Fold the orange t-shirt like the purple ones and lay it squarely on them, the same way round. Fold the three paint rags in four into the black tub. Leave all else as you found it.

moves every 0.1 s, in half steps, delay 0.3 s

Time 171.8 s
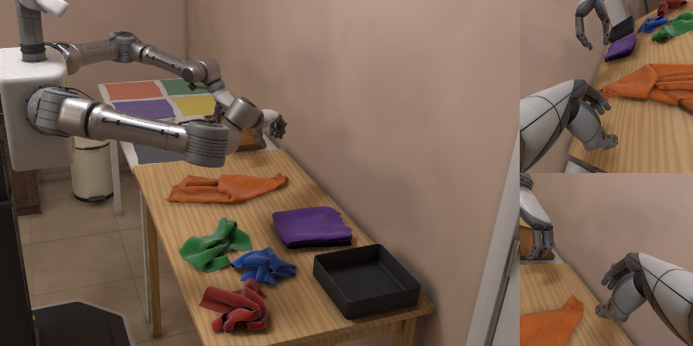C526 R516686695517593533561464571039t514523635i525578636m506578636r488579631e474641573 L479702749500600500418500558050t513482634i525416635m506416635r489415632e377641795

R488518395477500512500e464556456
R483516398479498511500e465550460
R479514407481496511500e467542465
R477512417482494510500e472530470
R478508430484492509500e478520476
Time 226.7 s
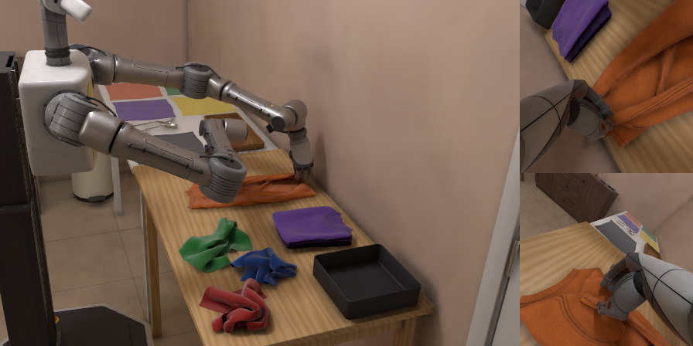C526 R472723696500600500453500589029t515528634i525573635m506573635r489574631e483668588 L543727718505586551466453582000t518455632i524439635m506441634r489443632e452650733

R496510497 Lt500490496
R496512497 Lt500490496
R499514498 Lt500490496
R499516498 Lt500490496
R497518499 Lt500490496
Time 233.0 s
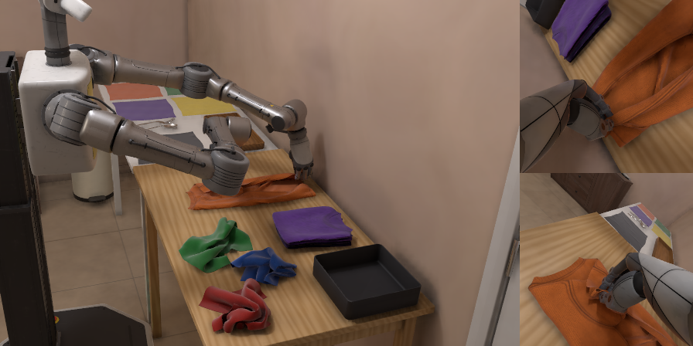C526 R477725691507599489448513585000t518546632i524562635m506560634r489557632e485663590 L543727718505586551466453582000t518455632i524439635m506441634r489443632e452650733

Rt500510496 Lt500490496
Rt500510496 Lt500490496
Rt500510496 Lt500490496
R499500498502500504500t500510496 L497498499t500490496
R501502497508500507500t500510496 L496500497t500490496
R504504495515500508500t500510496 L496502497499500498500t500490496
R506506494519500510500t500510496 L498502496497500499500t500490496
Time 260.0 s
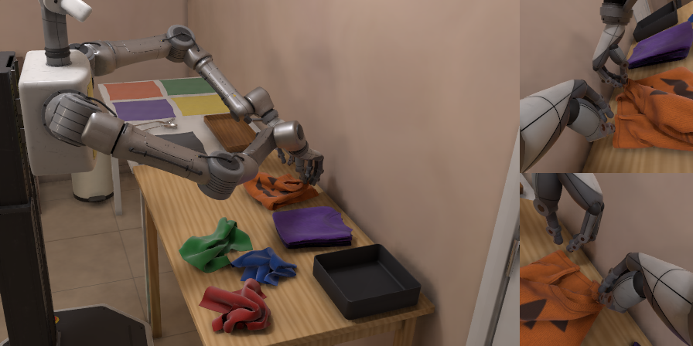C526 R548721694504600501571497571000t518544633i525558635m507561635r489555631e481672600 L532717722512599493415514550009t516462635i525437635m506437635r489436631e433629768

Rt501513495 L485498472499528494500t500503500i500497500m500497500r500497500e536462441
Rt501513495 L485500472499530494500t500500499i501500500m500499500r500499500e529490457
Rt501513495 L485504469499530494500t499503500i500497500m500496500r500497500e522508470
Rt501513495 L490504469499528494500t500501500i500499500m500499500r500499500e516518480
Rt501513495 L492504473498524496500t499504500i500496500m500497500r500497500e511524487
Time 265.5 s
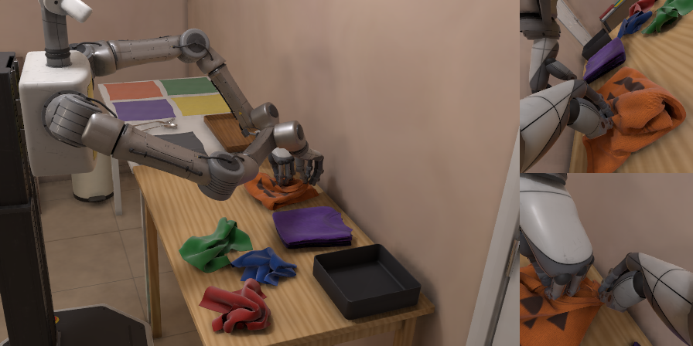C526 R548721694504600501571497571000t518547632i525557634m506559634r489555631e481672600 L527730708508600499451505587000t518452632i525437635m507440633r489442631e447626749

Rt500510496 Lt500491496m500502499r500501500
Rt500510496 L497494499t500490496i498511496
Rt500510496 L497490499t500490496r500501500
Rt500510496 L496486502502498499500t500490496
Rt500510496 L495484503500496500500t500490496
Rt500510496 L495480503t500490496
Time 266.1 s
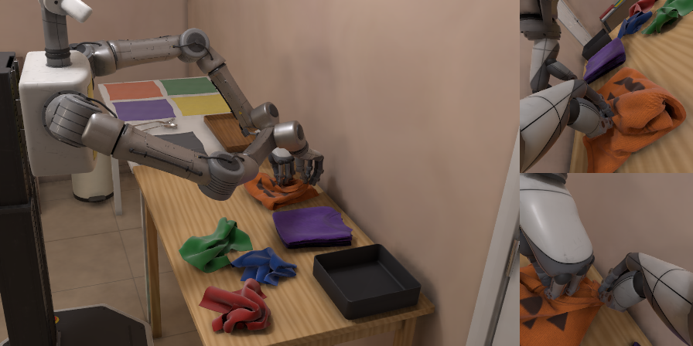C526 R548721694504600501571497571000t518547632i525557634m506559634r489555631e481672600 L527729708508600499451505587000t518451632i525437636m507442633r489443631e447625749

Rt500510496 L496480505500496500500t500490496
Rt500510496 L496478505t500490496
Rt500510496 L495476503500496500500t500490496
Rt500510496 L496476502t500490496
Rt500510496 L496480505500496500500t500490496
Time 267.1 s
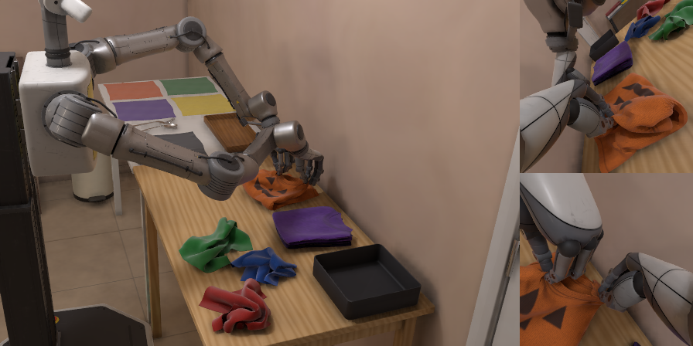C526 R548721694504600501571497571000t518547632i525557634m506559634r489555631e481672600 L526720710509600499445505584000t518451632i525437636m507443633r489444631e444617752

Rt500510496 Lt500490496
Rt500510496 Lt500490496
Rt500510496 Lt500490496
Rt500510496 Lt500490496
Rt500510496 Lt500490496
Rt500510496 Lt500490496e499518507
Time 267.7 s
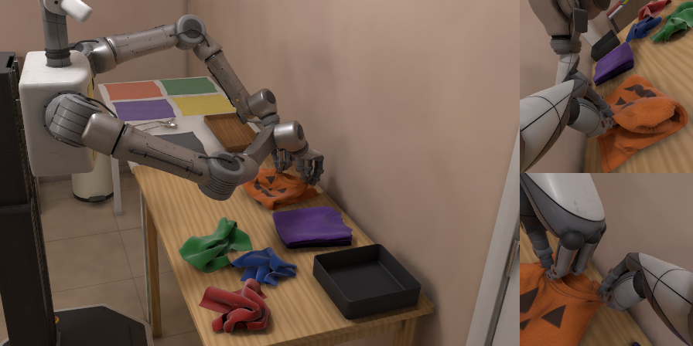C526 R548721694504600501571497571000t518548632i525557634m506559634r489555631e481672600 L526718710509600499445505583000t518451632i525437636m507443633r489444631e443615752

Rt500510496 Lt500490496e493532520
Rt500510496 L497498499t500490496e490540524
Rt500510496 Lt500490496e493544520
Rt500510496 Lt500490496e489546522
Rt500510496 Lt500490496e490546519
Rt500510496 Lt500490496e491546516
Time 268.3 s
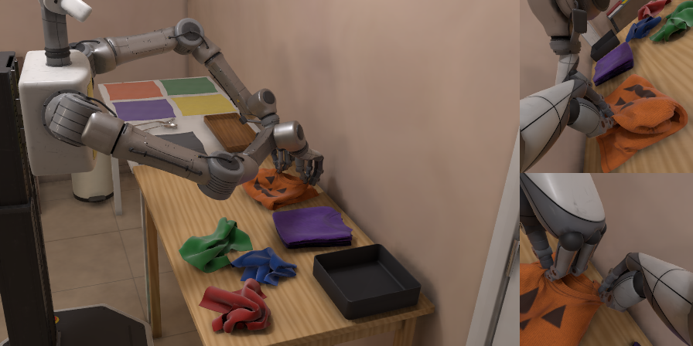C526 R548721694504600501571497571000t518548632i525557634m506559634r489555631e481672600 L526718710509600500445505583000t518451632i525437636m507443633r489444631e441619756

Rt500510496 Lt500490496e492550515
Rt500510496e498500508 Lt500490496e491554512
Rt500510496e502490508 Lt500490496e490554510
Rt500510496 Lt500490496e490558507
Rt500510496 Lt500490496e491562505
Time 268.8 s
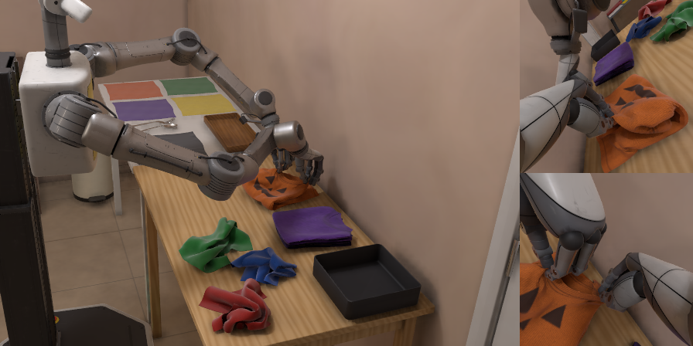C526 R548721694504600501571497571000t518548632i525557634m506559634r489555631e481672600 L526718710509600500445505583000t518451632i525437636m507443633r489444631e438630762

Rt500510496 Lt500490496e488562502
Rt500510496 Lt500490496e490562499
Rt500510496 Lt500490496e490566494
Rt500510496 Lt500490496e493566490
Rt500510496 Lt500490496e492566486
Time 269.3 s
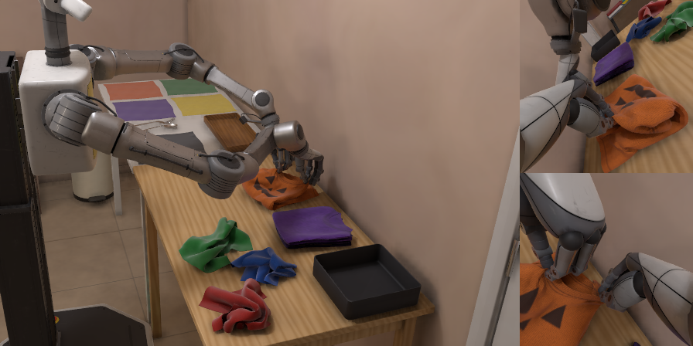C526 R548721694504600501571497571000t518548632i525557634m506559634r489555631e481671600 L526718710509600499445505583000t518452632i525437636m507443633r489444631e434644765

Rt500510496 Lt500490496e491572480
Rt500510496 Lt500490496e493570474
Rt500510496 L497498499t500490496
Rt500510496 Lt500490496e502518487
Rt500510496 Lt500490496
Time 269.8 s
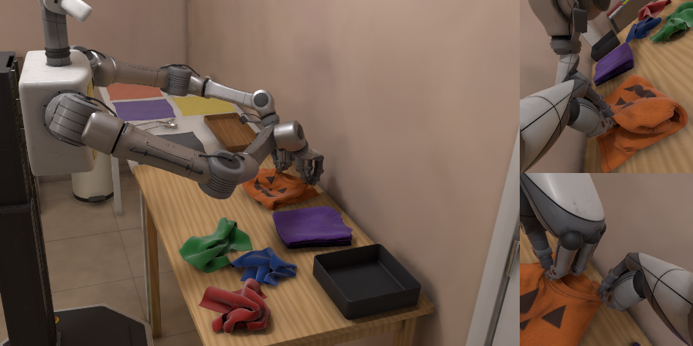C526 R548721694504600501571497571000t518548632i525557634m506559634r489555631e482671600 L526718710509600499445506583000t518452632i525437636m507443633r489444631e431661764

Rt500510496 Lt500490496
Rt500510496 Lt500490496
Rt500510496 Lt500490496
Rt500510496 Lt500490496
Rt500510496 Lt500490496
Rt500510496 Lt500490496
Rt500510496 Lt500490496
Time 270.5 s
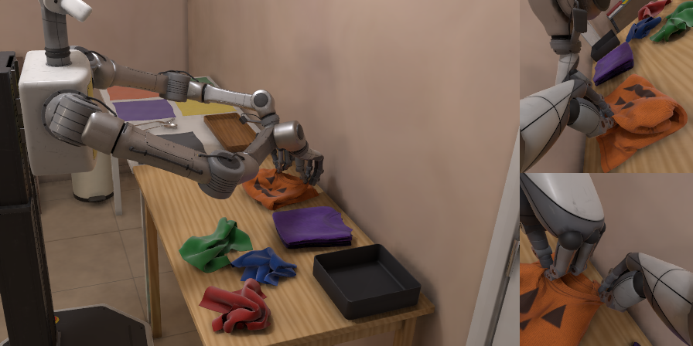C526 R548721694504600501571497571000t518548632i525557634m506559634r489555631e482671600 L526718710509600499445505583000t518451632i525437636m507443633r489444631e430666762

Rt500510496 Lt500490496
Rt500510496 Lt500490496
Rt500510496 Lt500490496
Rt500510496 Lt500490496
Rt500510496 Lt500490496
R493490495500498500500t500510496 L497492499t500490496
R489480492t500510496 L495486498498500501500t500490496
R484472491501496502500t500510496 L492480498496500502500t500490496
R478466489501494502500t500510496 L488476500494500501500t500490496
R474460487501494502500t500510496 L486472499494500501500t500490496
R473458488501494502500t500510496 L486470499495500503500t500490496
R470458487501492502500t500510496 L486468499495500503500t500490496
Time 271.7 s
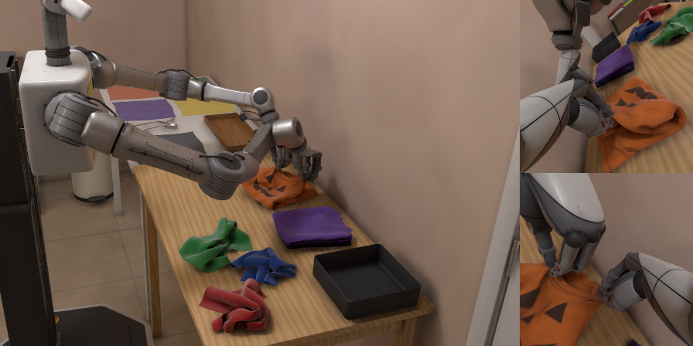C526 R546717693503600501569497572000t518548632i525557634m506559634r489555631e482670597 L525715710508600497445507583000t518451632i525437636m507443633r489444631e430666763

R469456485501492502500t500510496 L485468497495500503500t500490496
R469458485501492502500t500510496 L483468498496500502500t500490496
R468462488501492502500t500510496 L482468496t500490496
R467464486500492500500t500510496 L480470497498500501500t500490496
R467466486500492500500t500510496 L479470495t500490496
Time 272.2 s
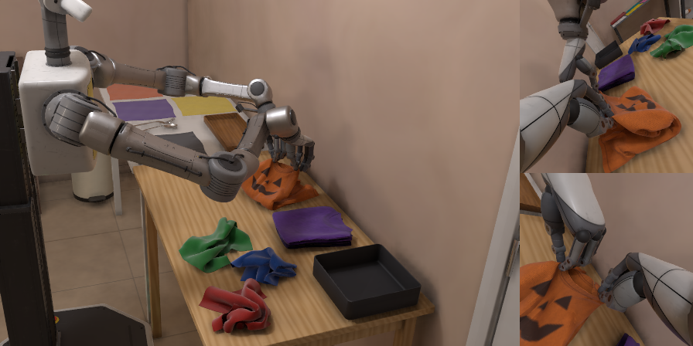C526 R539706689503600503564496577000t518548632i525557634m506559634r489555631e484667589 L521708710506600492445510583000t518451632i525437636m507443633r489444631e427663767

R467468486500490500500t500510496 L477470495t500490496
R466468487501490502500t500510496 L474468494t500490496
R462468484501490502500t500510496 L472466495t500490496
R462468484502490499500t500510496 L469466494t500490496
R462468484502490499500t500510496 L468468495t500490496
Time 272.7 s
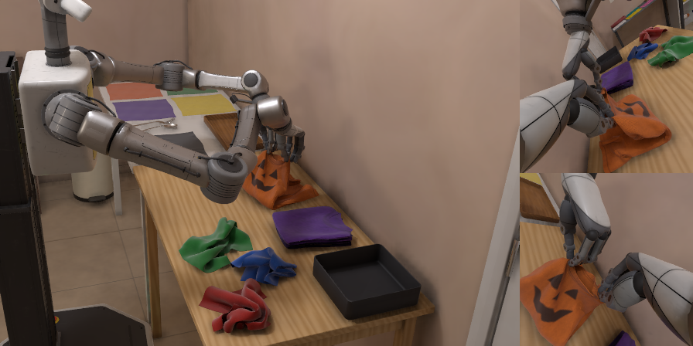C526 R530697686503600503558496582000t518548632i525557634m506559634r489555631e484665582 L516700709506599491444510582000t518451632i525437636m507443633r489444631e425660771

R460470485501488502500t500510496 L468470492t500490496
R461474487501488502500t500510496 L467470493t500490496
R459476488500490500500t500510496e501486481 L467472493t500490496
R459476488502490499500t500510496 L467476493t500490496
R459478491502490499500t500510496 L467480493t500490496
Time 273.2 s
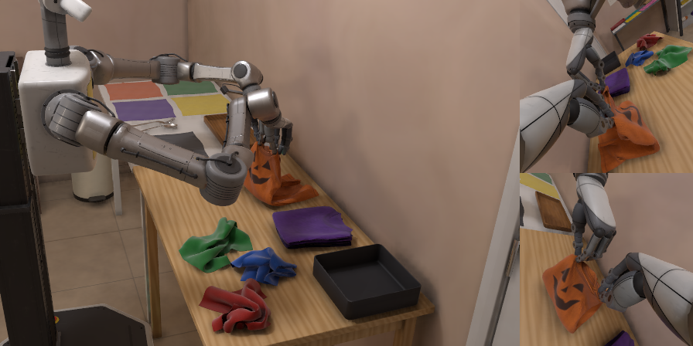C526 R520689682503600505549494587000t518548632i525557634m506559634r489555631e484662575 L508691708506599491444510583000t518451632i525437636m507443633r489444631e420655776

R459482491503490501500t500510496 L466484496500502500500t500490496
R455484493503490501500t500510496 L463486495t500490496
R451486495502490499500t500510496 L460486497t500490496
R450486496500490500500t500510496 L459488500498504501500t500490496
R451486495501490502500t500510496 L460488501t500490496
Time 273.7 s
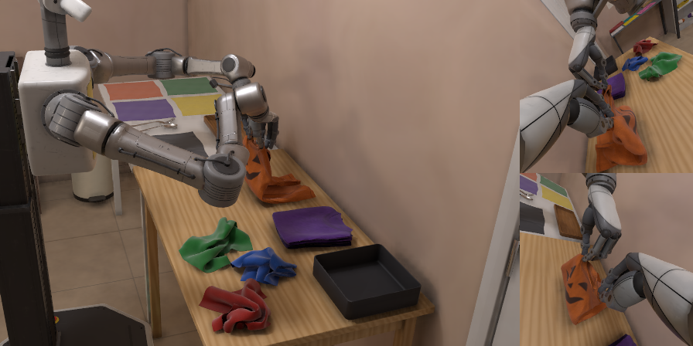C526 R509684680503600507541492591000t518548632i525557635m506559634r489555631e484660569 L499686707506599492445511583000t518451632i525437636m507443633r489444631e416652780

R457488496503492501500t500510496 L462490502501504502500t500490496
R466492496502494499500t500510496 L470492500t500490496
R473494496502494499500t500509496 L478494498t500490496
Rt500509496 L488496500t500490496
R495498498t500509496 Lt500490496
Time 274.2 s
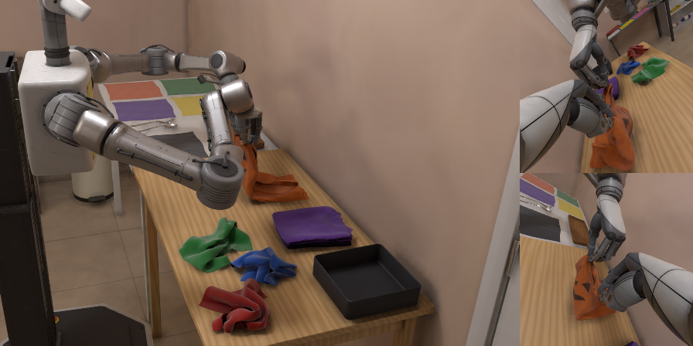C526 R497681679504599509533490594000t518548632i525557635m506559634r489555631e483660566 L488683707506599491447510584000t518451632i525437636m507443633r489444631e409650785

Rt500510496i498493497 Lt500490496
Rt500509496 Lt500490496
Rt500509496 Lt500490496
Rt500509497 Lt500490496
Rt500509497 Lt500490496
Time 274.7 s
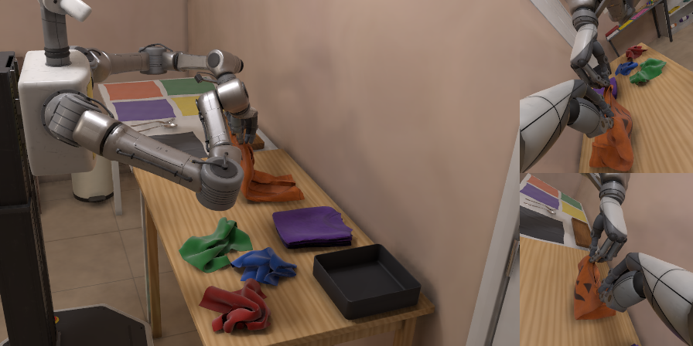C526 R494680679504599510531489594000t518548632i524557634m506559634r489555631e483660566 L487683707505599491447510584000t518451632i525437636m507443633r489444631e407650786

Rt500510496 L497498499t500490496
Rt500510496 Lt500490496
R491502496t500510496m500497499 L492502498t500490496
R481506494499498503500t500509496 L484506495500502500500t500490496
R471510493499496503500t500509496 L474512494501502502500t500490496
R466514491499496503500t500510496r500499500 L469516494t500490496
R459520488499494503500t500510496 L466520491499502503500t500490496
R455524488499494503500t500510496 L463522491500502504500t500490496
R452526487498494505500t500510496 L459526492500502504500t500490496
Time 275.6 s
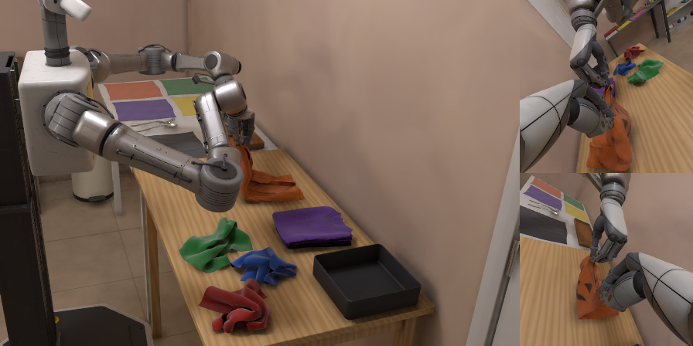C526 R491682678502599510530490595000t518548632i524557635m506559634r489555631e482661565 L484685706505600491448510585000t518451632i525437636m507443633r489444631e406650787

R452526487498494505500t500510496 L459528491t500490496
R452526487500494504500t500510496 L459528491500502504500t500490496
R452528487500494504500t500510496 L459528491t500490496
R455530488498494505500t500510496 L461530492500502504500t500490496
R459530491t500510496 L464528492499504503500t500490496
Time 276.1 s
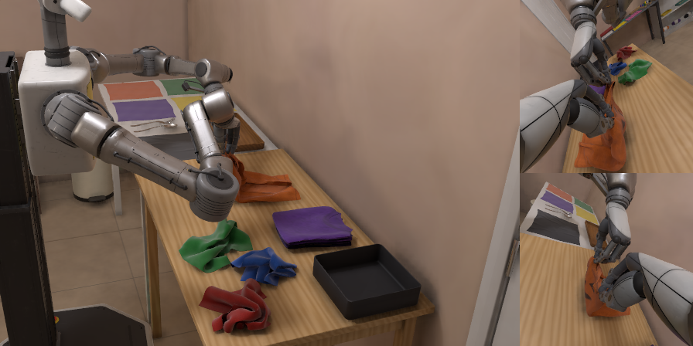C526 R479689675498600509525492596000t518548632i524557635m506559634r489554631e480667562 L473692704502600491449509586000t518451632i525437636m507443633r489444631e400653789

R463530491500496504500t500510496 L468528492499502503500t500490496
R465532490500496504500t500510496 L470530491499502503500t500490496
R466534489500496504500t500510496 L468534492499502503500t500490496
R465538490500496504500t500510496 L468534492497502504500t500490496
R465544490500496504500t500509496 L468538492497502504500t500490496
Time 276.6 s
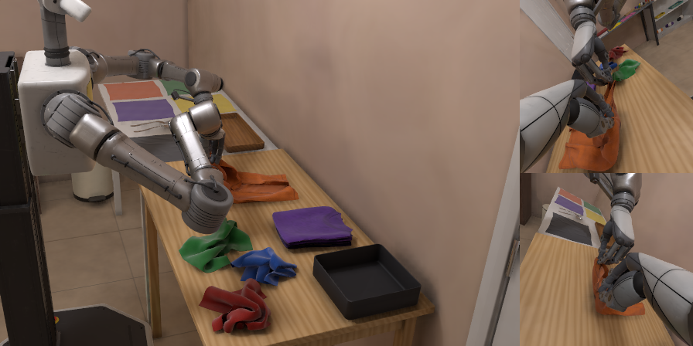C526 R468697673494599508521493597000t518548632i524557634m506559634r489554631e476674560 L464700703499600491451507587000t518451632i525437636m507443633r489444631e395656790

R465544490502496504500t500509496 L467540490500502504500t500490496
R465544490502496504500t500509496 L469540489499502503500t500490496
R467546490500498504500t500509496 L472540490497502504500t500490496
R467546490500498504500t500509496 L472540490t500490496
R470544491502498504500t500510497 L473538492499502503500t500490496
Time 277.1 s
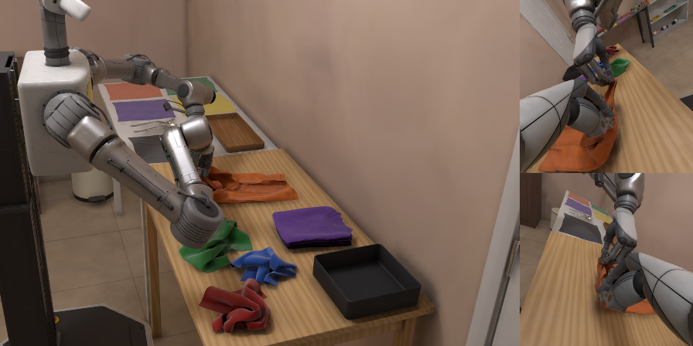C526 R458708670490599509518493598000t518548632i524557634m506559634r489554631e469683556 L455711701496599490452507587000t518451632i525437636m507443633r489444631e390661791

R472540490502498504500t500509497 L475536491499502503500t500490496
R475538491499498503500t500510496 L477534492499500503500t500490496
R478534494499498503500t500510496i499492497 L480530493499500503500t500490496
R483530493501498502500t500510496 L483524493t500490496
R485522494501498502500t500510496 L486518496498502501500t500490496
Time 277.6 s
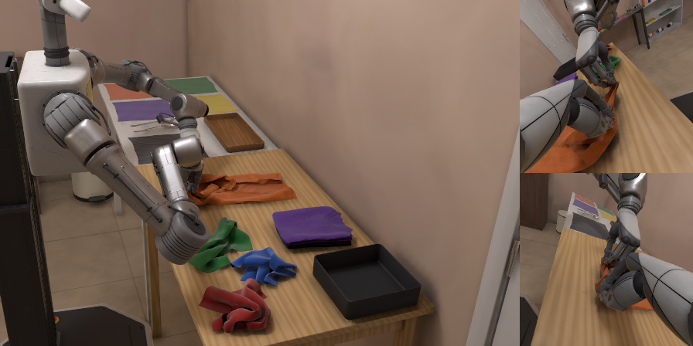C526 R450720668486599509516493598000t518548632i524557634m506559635r489554631e461692553 L448722698493599488453507588000t518451632i525437636m507443633r489444631e385667790

R488516495t500510496m500496498 L489514497t500490496
R495508498t500510496 L494508497t500490496
R497502499t500510496 Lt500490496
Rt500510496 Lt500490496
Rt500510496 Lt500490496
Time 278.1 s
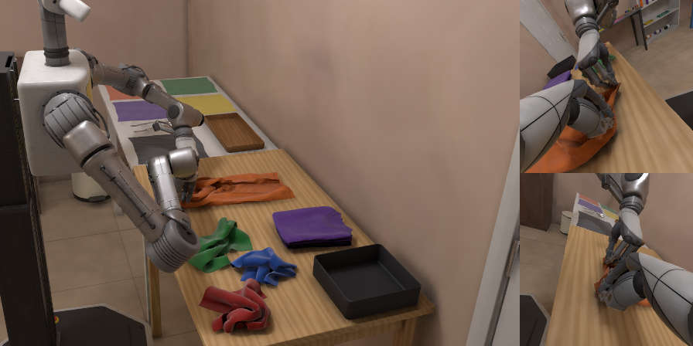C526 R446728667484598509514493599000t518548632i525557635m506559635r489554631e457696551 L444728697491599487454507588000t518451632i525437636m507443633r489444631e383671789

Rt500510496 Lt500490496
Rt500510496 Lt500490496
Rt500510496 Lt500490496
Rt500510496 L500498500t500490496
Rt500510496 Lt500490496
Rt500510496 Lt500490496
Rt500510496 Lt500490496
Rt500510496 Lt500490496
Rt500510496 Lt500490496
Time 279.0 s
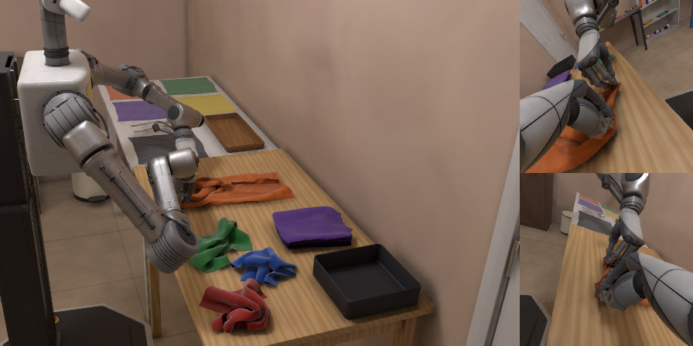C526 R445728667484598509514493599000t518548632i525557635m506559635r489554631e456696551 L444729697491599487454507588000t518451632i525437636m507443633r489444631e383671789

R499500498t500510496 Lt500490496
R498504496t500510496 L497502499t500490496
R495508496t500510496 L496504497t500490496
R495510496t500510496 L495504498t500490496
R495510496t500510496 L495504498t500490496m500501500
R495506496t500506498i498494498m500497499r500501500 L496502500t500494498i498509497m500500501r500499500
R497500495t499498500i499500499m501500500r500505500 L496498500t499502501i499505499m500497502r500496500
R497498495t498491502i500506501m500504501r500509500 L496496500502500499500t498510502i500500499m500494502r500493500
